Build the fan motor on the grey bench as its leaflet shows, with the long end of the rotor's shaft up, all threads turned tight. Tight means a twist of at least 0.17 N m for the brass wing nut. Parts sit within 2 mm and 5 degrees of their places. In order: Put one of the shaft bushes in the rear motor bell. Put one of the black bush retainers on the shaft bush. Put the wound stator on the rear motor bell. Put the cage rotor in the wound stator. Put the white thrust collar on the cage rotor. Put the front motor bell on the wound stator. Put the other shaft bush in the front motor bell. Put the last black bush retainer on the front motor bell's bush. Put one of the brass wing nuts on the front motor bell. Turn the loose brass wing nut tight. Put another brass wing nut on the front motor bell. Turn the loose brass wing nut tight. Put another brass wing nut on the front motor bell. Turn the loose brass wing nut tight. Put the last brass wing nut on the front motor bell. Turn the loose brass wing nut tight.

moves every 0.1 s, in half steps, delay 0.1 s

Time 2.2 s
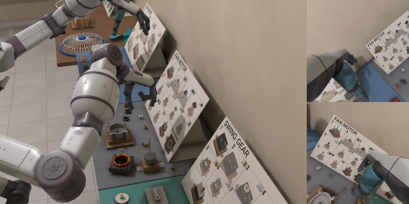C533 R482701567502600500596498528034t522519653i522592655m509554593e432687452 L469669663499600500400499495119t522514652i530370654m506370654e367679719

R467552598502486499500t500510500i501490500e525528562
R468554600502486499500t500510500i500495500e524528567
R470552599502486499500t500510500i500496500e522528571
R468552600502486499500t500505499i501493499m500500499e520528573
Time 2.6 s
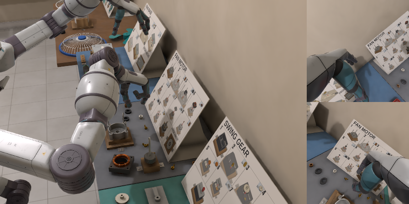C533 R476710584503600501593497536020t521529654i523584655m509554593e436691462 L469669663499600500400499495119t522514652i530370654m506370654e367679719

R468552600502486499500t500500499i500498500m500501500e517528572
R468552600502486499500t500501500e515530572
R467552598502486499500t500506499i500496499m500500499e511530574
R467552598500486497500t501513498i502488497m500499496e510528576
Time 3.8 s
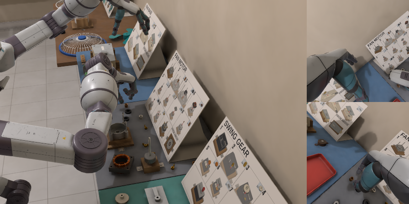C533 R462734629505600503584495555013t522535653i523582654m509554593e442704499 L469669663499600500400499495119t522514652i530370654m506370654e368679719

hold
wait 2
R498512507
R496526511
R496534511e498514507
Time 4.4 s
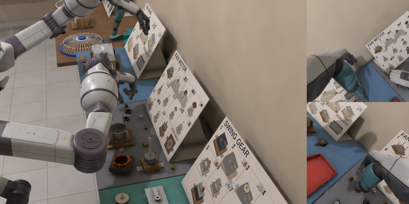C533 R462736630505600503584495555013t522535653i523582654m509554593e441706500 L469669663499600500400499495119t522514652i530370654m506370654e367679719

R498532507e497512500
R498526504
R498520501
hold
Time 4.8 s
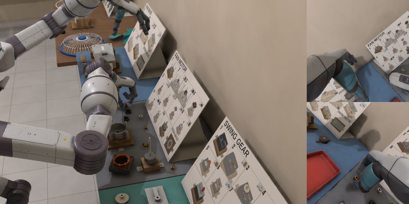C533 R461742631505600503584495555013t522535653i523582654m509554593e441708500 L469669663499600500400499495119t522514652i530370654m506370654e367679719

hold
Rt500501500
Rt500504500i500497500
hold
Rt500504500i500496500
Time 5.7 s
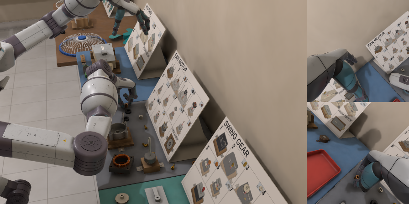C533 R461742631505600503584495555004t521541653i524576655m509554593e441709500 L469669663499600500400499495119t522514652i530370654m506370654e367679719

Rt500503500
Rt500499500i500499500
Rt500503499i500497499m500500498
Rt501506498i501494498m500499496
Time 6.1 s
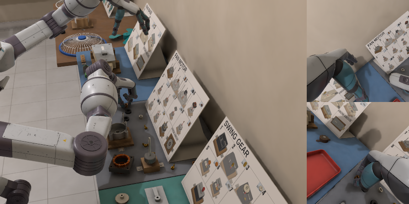C533 R461742631505600503584495555003t521541653i524574655m509554593e441709500 L469669663499600500400499495119t522514652i530370654m506370654e367679719

hold
Rt501507498i501494498m500500496
Rm500500496
Rm500500496
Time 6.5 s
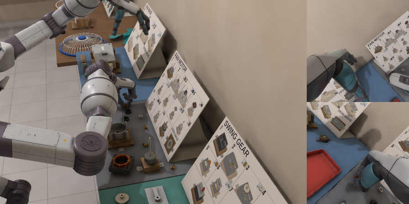C533 R461742631505600503584495555001t522543653i524573654m509554588e441709500 L469669663499600500400499495119t522514652i530370654m506370654e367679719

Rm500500496
hold
R499492496t500506499m500500496
R498474491
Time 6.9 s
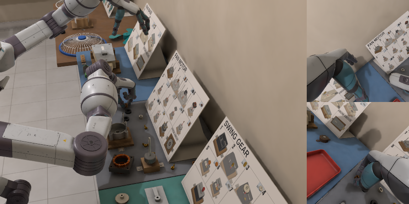C533 R461742631505600503584495555001t522543653i524573654m509554583e441708500 L469669663499600500400499495119t522514652i530370654m506370654e367679719

R498458471500502500500m500500496
R495452438500506500500e502474450
R495452411500510500500e500474427
R491450399498512501500t501506498m500502499e497476420
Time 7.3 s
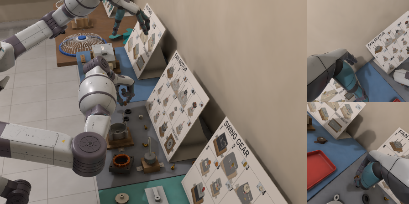C533 R460733621505600503585494552001t521543653i524573654m509554580e441704491 L469669664499600500400499495119t522514652i530370654m506370654e367679719

R491448396500512503500e493476418
R491446399500512503500e488474416
R492448398498512501500e486474415
R491448396498512501500e483472418
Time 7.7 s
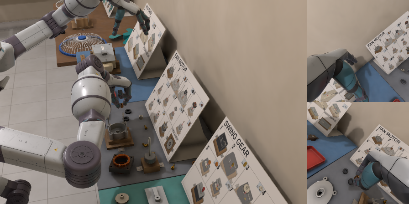C533 R458722600505600503589494544002t521543653i524573654m509556579e439700474 L469669664500600500400500495119t522514652i530370654m506370654e367679719

R491448396498512501500e480472417
R492448398498512501500e477470420
R493462402498512501500e472478421
R494486409497512502500e470492425
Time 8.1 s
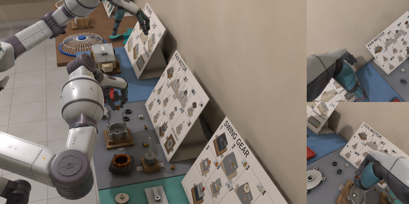C533 R457713579506600503593494537002t521543653i524573654m509556579e434695457 L469669663500600500400499495119t522514652i530370654m506370654e367679719

R495510431497508502500e472504441
R496528462
R499528488
R500520500
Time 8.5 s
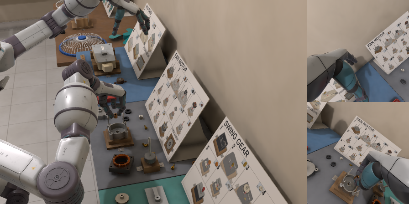C533 R456716570505600502594495534002t521543653i524573654m509556579e430697448 L469669663499600500400499495119t522514652i530370654m506370654e367679719

R501508502
R500504500
hold
hold
hold
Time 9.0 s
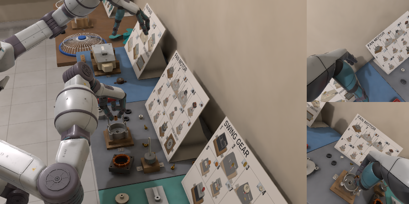C533 R456718570505600501594495534002t521543653i524573654m509556579e429697449 L469669663499600500400499495119t522514652i530370654m506370654e367679719

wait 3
R501522502
R503542500
R503558500
R503554500e490526490
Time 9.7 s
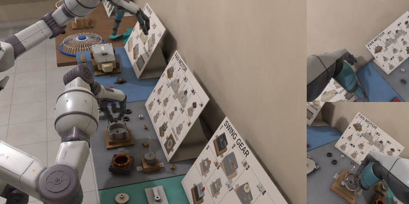C533 R456722570504600501594495534002t521543653i524573654m509556579e429700448 L469669664499600500400499495119t522514652i530370654m506370654e367679719

R500548500
R499534498
R499524498
R500518500
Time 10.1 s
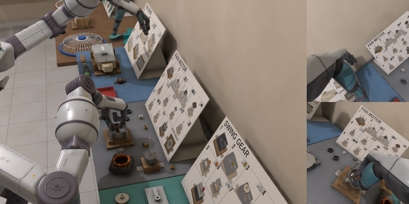C533 R456732570505600501594495534002t521543653i524573654m509556579e427705447 L469669663499600500400499495119t522514652i530370654m506370654e367679719

R500510500
hold
hold
Rt501502499i500497499
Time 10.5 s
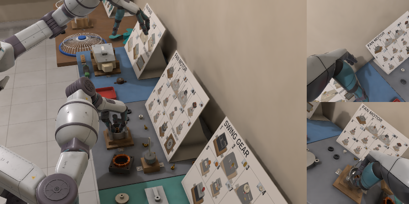C533 R456733570505600502594495534001t521543652i524574654m509556579e427706447 L469669663499600500400499495119t522514652i530370654m506370654e367679719

Rt500499500i500499500
Ri500501500
Rt500499500
Rt500499500i500501500
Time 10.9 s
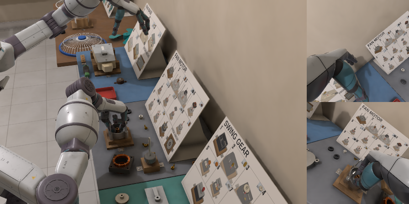C533 R456733570505600502594495534003t521542652i524575655m509556579e427706447 L469669663499600500400499495119t522514652i530370654m506370654e367679719

Rt500498500i500501500
Rt500497500i500501499
Ri500501499
R500490500t500496501i500501500
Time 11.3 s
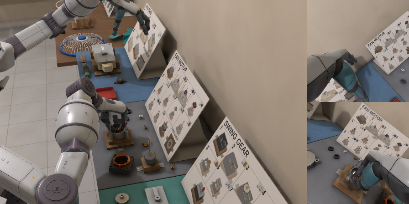C533 R456733570505600501594495534004t521542652i524577654m509556579e427706447 L469669663499600500400499495119t522514652i530370654m506370654e367679719

R500470500
R500456500
R498454501m500498504e509472506
R500466500m500499504e507478502
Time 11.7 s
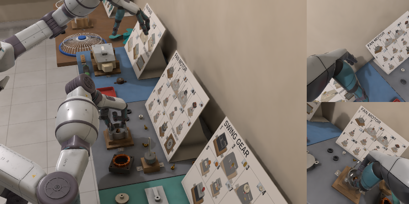C533 R456727570505600502594495534008t521539653i524578655m509556579e428703448 L469669663499600500400499495119t522514652i530370654m506370654e367679719

R500480500t500499500i499501500m500499509e504484502
R502492499m500500505
hold
R500498500m500500503
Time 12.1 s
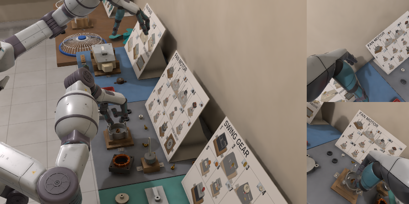C533 R456724570505600502594495534008t521538653i523579655m509554587e428700448 L469669663499600500400499495119t522514652i530370654m506370654e367679719

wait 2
Rm500500503
hold
Rm500500503
hold
R500504500
R502516496499498498500
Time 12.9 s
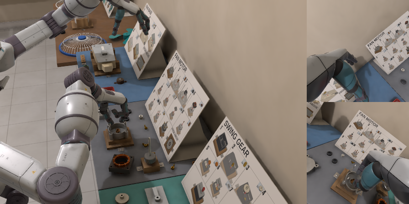C533 R456723570505600501594495534009t521538653i523579655m509554593e428700448 L469669663499600500400499495119t522514652i530370654m506370654e367679719

R505530494496496498500
R505538494
R503538498
R500530500
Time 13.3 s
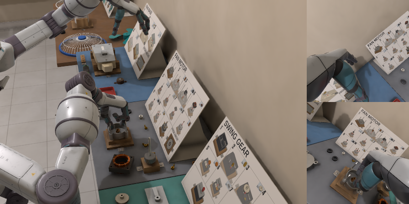C533 R457728569505600500593495535009t521538653i523579655m509554593e427703447 L469669663499600500400499495119t522514652i530370654m506370654e367679719

R498520501
R498510501
hold
Rt501497501
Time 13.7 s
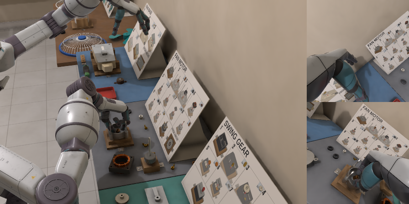C533 R457733569505600500593495535007t521539652i523579655m509554593e426706446 L469669663499600500400499495119t522514652i530370654m506370654e367679719

Rt500501501i500497500
Rt500502501i500496500
Rt500503500i500496500
Rt500505500i500495500
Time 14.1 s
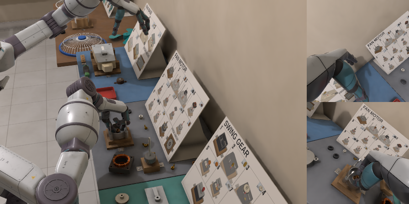C533 R457733569505600500593495535004t521541653i524576655m509554593e426706446 L469669663499600500400499495119t522514652i530370654m506370654e367679719

Rt500505500
Rt500501500i500499500
Rt501502499i501497499m500500498
Rm500500496
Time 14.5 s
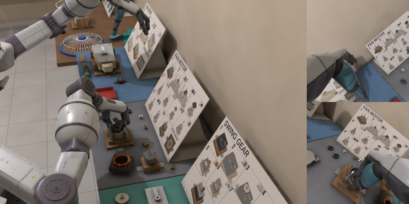C533 R457733569506600500593495535002t521542654i524575655m509554593e426706446 L469669663499600500400499495119t522514652i530370654m506370654e367679719

Rt501505499i501494499
Rm500500496
Rm500500497
Rt500505499m500500497
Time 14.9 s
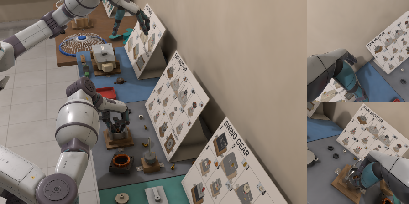C533 R457733569506600500593495535001t521543654i524574655m509554587e426706446 L469669663499600500400499495119t522514652i530370654m506370654e367679719

hold
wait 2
R498500501
R498498501
R500498503
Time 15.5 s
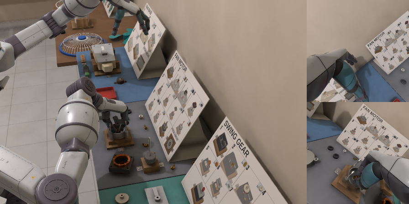C533 R457733569506600500593495535001t521543654i524574656m509554586e427706447 L469669663499600500400499495119t522514652i530370654m506370654e367679719

R498498504
hold
R498500501
R498502501
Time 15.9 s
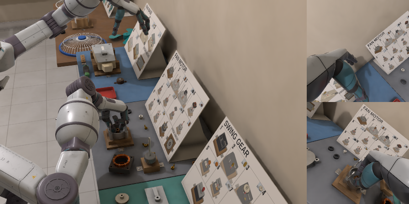C533 R457732570506600500593495535001t521543654i524574656m509554586e427706447 L469669663499600500400499495119t522514652i530370654m506370654e367679719

hold
R500502500
hold
hold
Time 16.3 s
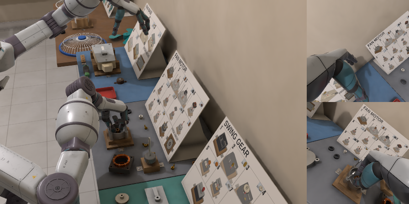C533 R457733570506600500593495535001t521543654i524574656m509554586e427706447 L469669663499600500400499495119t522514652i530370654m506370654e367679719

hold
hold
hold
R498500501
hold
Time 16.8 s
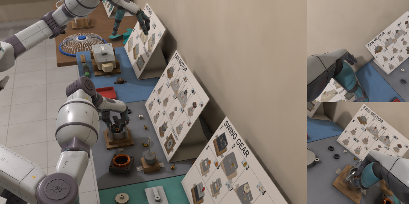C533 R457733570506600500593495535001t521543654i524574656m509554586e427706447 L469669663499600500400499495119t522514652i530370654m506370654e367679719

R500502503
R500502503t501504499i500496499
Rt500501500i500499500
Rt500499500i500501500
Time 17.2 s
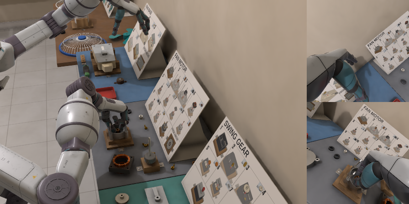C533 R456733570506600500593495535001t521543654i524574656m509554586e427706447 L469669663499600500400499495119t522514652i530370654m506370654e367679719

hold
Rt500499500i500501500
Rt500499500i500501500
Rt501497500i500503500
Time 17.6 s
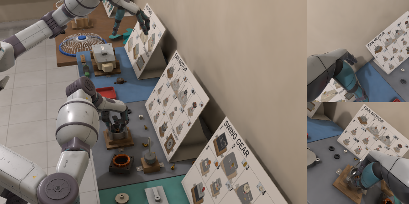C533 R456733570506600500593495535003t520541654i524575656m509554586e427706448 L469669663499600500400499495119t522514652i530370654m506370654e367679719

Rt500495500i499504500m500500502
Rt500496499i499503499m500500503
Rt501497500
Rt500496500m500500503
